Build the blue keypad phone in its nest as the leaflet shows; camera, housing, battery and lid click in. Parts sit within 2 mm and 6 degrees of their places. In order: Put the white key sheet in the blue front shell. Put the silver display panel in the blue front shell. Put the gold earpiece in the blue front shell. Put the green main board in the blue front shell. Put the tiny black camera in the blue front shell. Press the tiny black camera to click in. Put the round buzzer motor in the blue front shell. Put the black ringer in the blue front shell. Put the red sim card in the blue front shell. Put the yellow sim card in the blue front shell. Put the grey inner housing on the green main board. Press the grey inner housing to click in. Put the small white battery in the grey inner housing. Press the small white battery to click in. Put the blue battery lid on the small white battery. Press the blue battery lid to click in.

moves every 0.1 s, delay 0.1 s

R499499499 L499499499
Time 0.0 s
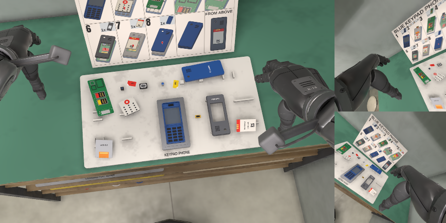C572 R547644300500600500475500597096t515488623i521606624m504606625r487607622l472604602e612617228 L435647320500600500525500403096t515512623i521394624m504394625r487393622l472396602e400639241

B502495495
B506483483
B511469470
R507501502 B513461463
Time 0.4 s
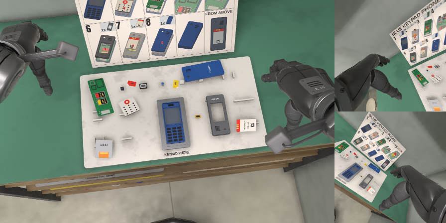C572 R556644301501600500479500598096t515488623i521606624m504606625r487607622l472604602e620617227 L444647326501600500520500402096t515512623i521394624m504394625r487393622l472396602e409639250

L508499502 B512463464
B508475476
hold
hold
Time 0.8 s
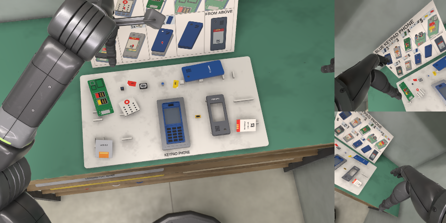C572 R578645304499600499486500599096t515488623i521606624m504606625r487607622l472604602e633617225 L470647338499600499513500401096t515512623i521394624m504394625r487393622l472396602e423639262

hold
hold
hold
hold
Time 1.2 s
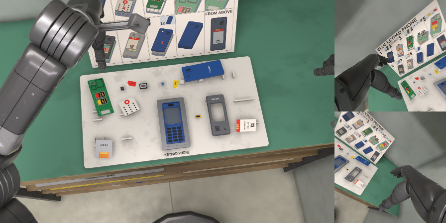C572 R575644303500600500486500599096t515488623i521606624m504606625r487607622l472604602e632617225 L466648337500600500513500401096t515512623i521394624m504394625r487393622l472396602e423639262

hold
hold
hold
hold
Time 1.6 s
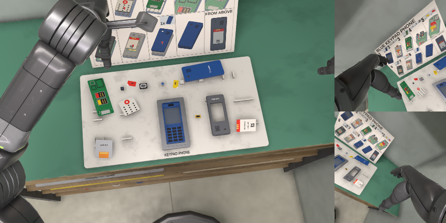C572 R575644303500600500486500599096t515488623i521606624m504606625r487607622l472604602e632617225 L466647336500600500513500401096t515512623i521394624m504394625r487393622l472396602e423639262

hold
R501499499
R505499499500501501500
R510499499501502501500
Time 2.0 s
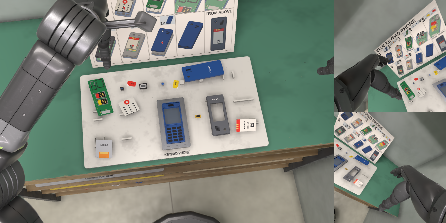C572 R576644303499600500487500599096t515488623i521606624m504606625r487607622l472604602e633618225 L466647337500600500513500401096t515512623i521394624m504394625r487393622l472396602e423639262

R517499499502504502500e508508492
R523501499502505503500e510510489
R529502499502506504500e513514488
R533505499501507504500e515518488
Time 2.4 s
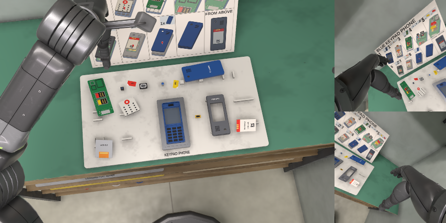C572 R585645304495600502493497600096t515488623i521606624m504606625r487607622l472604602e637623220 L466647337500600500513500401096t515512623i521394624m504394625r487393622l472396602e423639262

R535508499501507505500e516522487
R536512499501507506500e517527488
R536517499501506507500e519532489
R534521500501505507500e518534492
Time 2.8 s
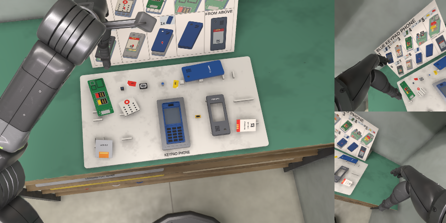C572 R600650304486599504503496600096t515488623i521606624m504606625r487607622l472604602e645634215 L466647337500600500513500401096t515512623i521394624m504394625r487393622l472396602e423639262

R529525502500504507500e517536496
R522530504499503508500e515539501
R514534506498501508500e513541506
R505536509498499507500e510540511
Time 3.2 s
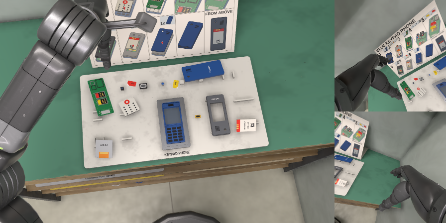C572 R610663306474597504508498600096t515488623i521606624m504606625r487607622l472604602e651651215 L467648337500600500513500401096t515512623i521394624m504394625r487393622l472396602e423639262

R496535512499496505500e508541517
R486534514499494504500e505538522
R477531515499492503500e502533529
R469529517498491501500
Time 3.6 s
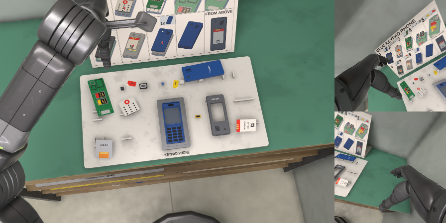C572 R605678312467594500500500600096t515488623i521606624m504606625r487607622l472604602e653666224 L467647337500600500513500401096t515512623i521394624m504394625r487393622l472396602e423639262

R463524517499489500500e495524538
R458521516500488498500e492518538
R456514514502488496500e490509536
R455510512502488494500e487503538
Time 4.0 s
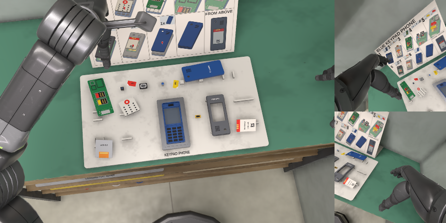C572 R589687319470595494483501599096t515488623i521606624m504606625r487607622l472604602e650674240 L466648337500600500513500401096t515512623i521394624m504394625r487393622l472396602e423639262

R457507510502488493500e487499534
R459505507503488492500e485495533
R462504505504489492500e485492529
R466502504504490491500e485490527
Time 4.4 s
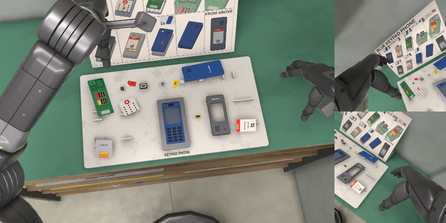C572 R572690323482598494467500594096t515488623i521606624m504606625r487607622l472604602e644672254 L466647337500600500513500401096t515512623i521394624m504394625r487393622l472396602e423639262

R471500503504491491500e486488523
R475499502504493492500e486487520
R479498501504494493500e489488515
R484498500503495494500e490488512
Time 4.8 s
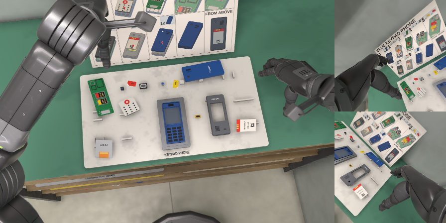C572 R562690324494600498457500590096t515488623i521606624m504606625r487607622l472604602e638667262 L466647337500600500513500401096t515512623i521394624m504394625r487393622l472396602e423639262

R489499500502496495500e492491509
R493498500502498497500
R495500499501499498500
hold
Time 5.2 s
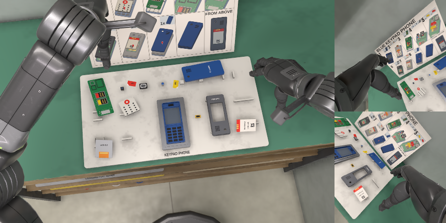C572 R559690324500600500453500588096t515488623i521606624m504606625r487607622l472604602e636664265 L466647337500600500513500401096t515512623i521394624m504394625r487393622l472396602e423638262

R499498499
hold
hold
hold
hold
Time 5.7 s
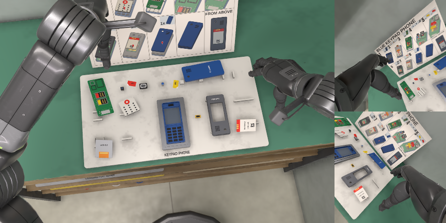C572 R559690324500600500453500588096t515488623i521606624m504606625r487607622l472604602e636664265 L466647337500600500513500401096t515512623i521394624m504394625r487393622l472396602e423638262

R499498498
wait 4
Li499500500m500513500r500505501
Li497500500m500539491r500528499l501515506
Li495500500m501556468r501560478l505546502
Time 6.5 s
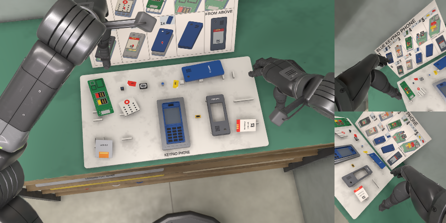C572 R559690324500600500453500588096t515488623i521606624m504606625r487607622l472604602e636664265 L466647337500600500513500401094t515512623i520394624m504412624r487404623l472400604e423638262

Li495500500m502544454r502557452l507562477
Lm502521461r504531448l506545454
Lm501505481r502506469l503516461
Lm500501494l500500479
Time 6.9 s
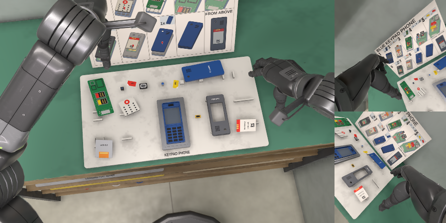C572 R559690324500600500453500588096t515488623i521606624m504606625r487607622l472604602e636664265 L466647337500600500513500401072t515512623i515395624m506456576r490460569l479462567e423638262

Lr500500498l500499494
Lm500500499r500500499l501500497
hold
hold
L500508497500503499500t500497501i500509502
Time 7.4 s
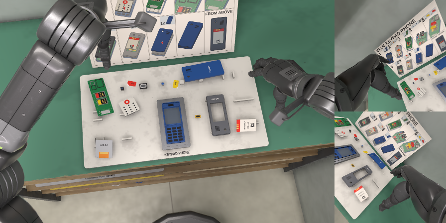C572 R559690324500600500453500588096t515488623i521606624m504606625r487607622l472604602e636664265 L466647337500600500513500401072t515512623i515395624m506456574r490460566l479461560e423638262

L500518496500506499500t500491502i500514502
L499526495500510498500t500489501i500516497
L500528494500514497500t500488500i500512492
L501531492499518496500t500491497i501511485
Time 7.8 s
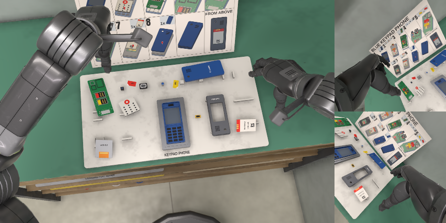C572 R559690324500600500453500588096t515488623i521606624m504606625r487607622l472604602e636664265 L467657335503600500500500400050t515500625i515414621m506456574r490460566l479461560e416646261

L502535491499520496500t500491492i500505491
L502539490498522496500t500488484i500503492
L503542490498524496500t501488491i500502500
L503544490497526495500t500488501i502512494m500500498r500500498l500500498e485532494
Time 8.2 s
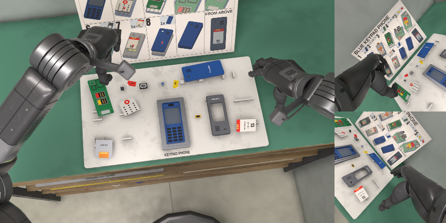C572 R559690324500600500453500588096t515488623i521606624m504606625r487607622l472604602e636664265 L468673332507600496469498405032t516485612i515421610m506456574r490460566l479461560e409659259

L503544490497526495500t499502499i500501497m501500500r499500500l500500499
L503543490497525496500t499501497i500499500m500500501
L503543490497525496500t500503492i499494500r500500501l500500501
L503542490496524497500
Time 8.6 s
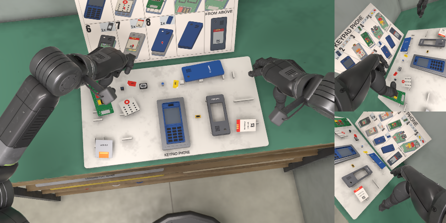C572 R559690324500600500453500588096t515488623i521606624m504606625r487607622l472604602e636665265 L470692328510599488437497423029t515484610i516423609m506457574r490460566l479461559e405672258

L503540491496523497500
R500499499 L503535492497520498500
L502532493497517499500e506515503
L502527494498514499500
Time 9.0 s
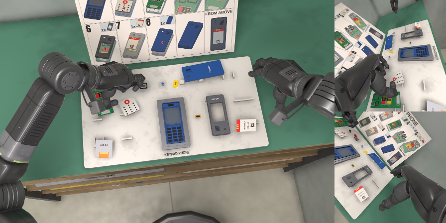C572 R559690324500600500453500588096t515488623i521606624m504606625r487607622l472604602e636665265 L471707324508598481417496445030t516484607i516422607m506456575r490460566l479461560e407681259

L502522495498511499500
L501515496
L500509498500503500500
L499504499500501500500
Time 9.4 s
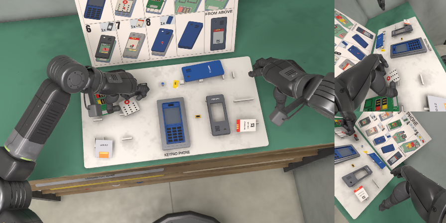C572 R559690324500600500453500588096t515488623i521606624m504606625r487607622l472604602e636665265 L472715323507597478411496454030t516484607i516422607m506456575r490460566l479461560e408684259

hold
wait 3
L500498499
L500497498
hold
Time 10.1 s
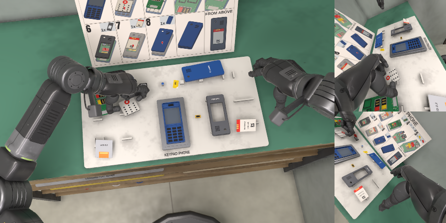C572 R559690324500600500453500588096t515488623i521606624m504606625r487607622l472604602e636665265 L472715323507597478411496454030t516484607i516422607m506456575r490460566l479461560e409685259

hold
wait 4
L499502499
L499504500
L499506500
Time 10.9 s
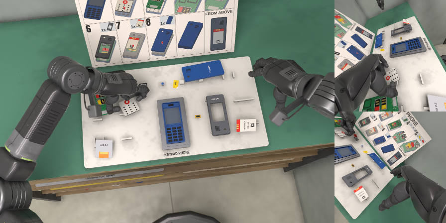C572 R559690324500600500453500588096t515488623i521606624m504606625r487607622l472604602e636665265 L471716323507597478411496454030t516484607i516422607m506456575r490460566l479461560e408685259

L499506500
L499506500
L499505499
L499504499
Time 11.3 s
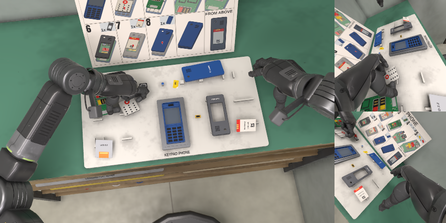C572 R559690324500600500453500588096t515488623i521606624m504606625r487607622l472604602e636665265 L471718323507597478411496454030t516484607i516422607m506456575r490460566l479461560e409686259

L499502499
hold
L500500499
hold
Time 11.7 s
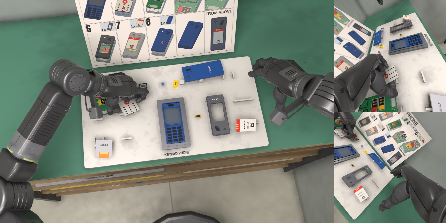C572 R559690324500600500453500588096t515488623i521606624m504606625r487607622l472604602e636665265 L471719323507597478411496454030t516484607i516422607m506456575r490460566l479461560e408687259

hold
hold
Lt501495499i501505500
hold
Lt500495500i500505501
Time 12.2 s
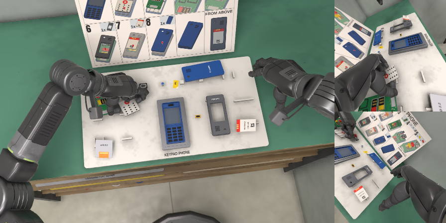C572 R559690324500600500453500588096t515488623i521606624m504606625r487607622l472604602e636665265 L471720323507597478411496454025t517481606i517425607m506456575r490460566l479461560e409687259

Lt500498500i500501500
Lt499499500i500502499m500500499r500500499l500500499
Lm500500497r500500497l500500498
Lt500499499i500503499l501500497
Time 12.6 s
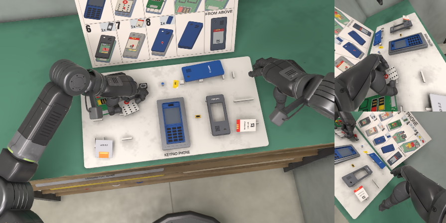C572 R559690324500600500453500588096t515488623i521606624m504606625r487607622l472604602e636665265 L471720323507597478411496454025t516481607i516426607m506456573r490460565l478461559e409687259

Lm500500497r500500497
Lm500500497l500499498
hold
Lm500500498r500499498l500499499
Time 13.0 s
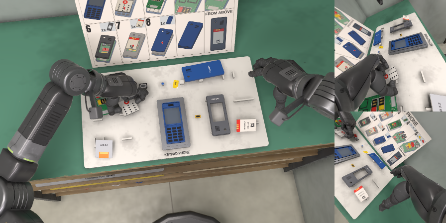C572 R559690324500600500453500588096t515488623i521606624m504606625r487607622l472604602e636665265 L471720323507597478411496454025t516481606i516425607m506456569r490460562l478460556e409687259

L500497499
L500495499
L501491498501501500500
L504488496
L511486491502503501500
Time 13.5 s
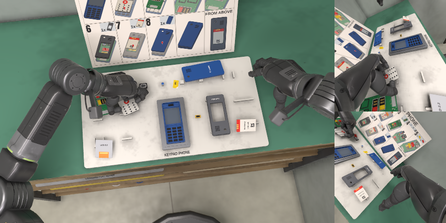C572 R559690324500600500453500588096t515488623i521606624m504606625r487607622l472604602e636665265 L471718323507597478411496455025t517481606i516425607m506456568r490459561l479460555e409686259

L521485486504506501500
L530487480505510500500e504495504
L536491476506511500500
L539495474506512500500
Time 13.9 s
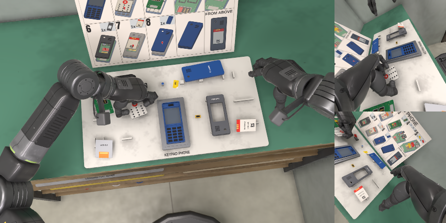C572 R559690324500600500453500588096t515488623i521606624m504606625r487607622l472604602e636664265 L481712317504599483407498464025t517481606i516425607m506456568r490459561l479460555e410684260

L540498474506512499500
L537499475506512499500
L532500477506511499500
L525501482504508499500
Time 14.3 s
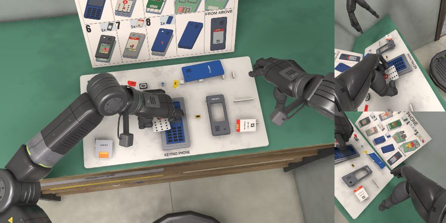C572 R559690324500600500453500588096t515488623i521606624m504606625r487607622l472604602e636665265 L497712307502600492402500480025t517481606i516425607m506456568r490459561l479460555e414686264

L516504488502505499500
L508505494
L502505497501501500500
L500503499
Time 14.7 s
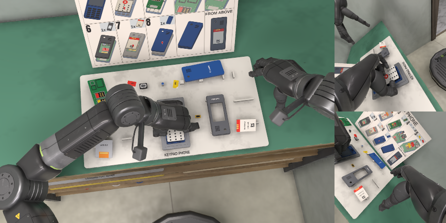C572 R559690324500600500453500588096t515488623i521606624m504606625r487607622l472604602e636665265 L504714304502600495401502486025t517481606i516425607m506456568r490459561l479460555e416687265

L499501499
hold
hold
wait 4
L498502499500499500500
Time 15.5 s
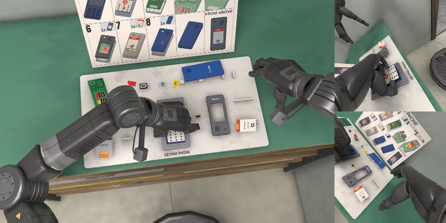C572 R559690324500600500453500588096t515488623i521606624m504606625r487607622l472604602e636664265 L504715304502600495401501487025t517481606i516425607m506456568r490459561l479460555e416688264

L497504499499499500500
L498504499499499500500
L499502499
L499501499
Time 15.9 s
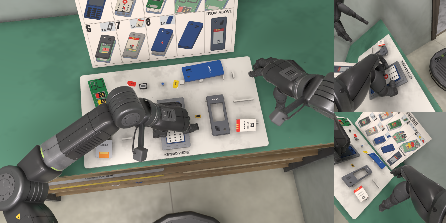C572 R559690324500600500453500588096t515488623i521606624m504606625r487607622l472604602e636665265 L503716304502600494401501485025t517481606i516425607m506456568r490459561l479460555e416688264

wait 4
L500499499
hold
Le499497501
hold
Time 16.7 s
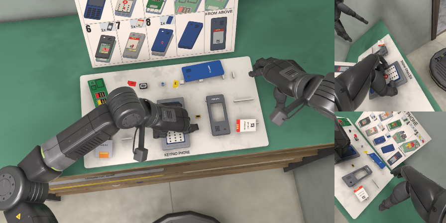C572 R559690324500600500453500588096t515488623i521606624m504606625r487607622l472604602e636664265 L503717304502600494401501485025t517481606i516425607m506456568r490459561l479460555e416689264

hold
hold
Lt500499500i500501500
Lt500501500i500499500
Li500498500
